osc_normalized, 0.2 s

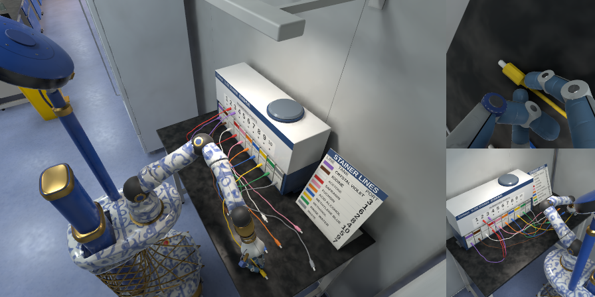R 383 -470 863, 7 -50 -86, -12 85 -51, 21, tips 0 28 102, 12 7 146, -12 7 147. Base. Camera 114 -739 1892, 31 64 -70, 88 -47 -3

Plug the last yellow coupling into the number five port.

[-0.006, -0.005, -0.035, 0.000, 0.000, 0.000, 0.70, 0.000, 0.000, 0.000, 0.000, 0.000, 0.000, 0.000, 0.000, 0.000, 0.000, 0.000, 0.000]
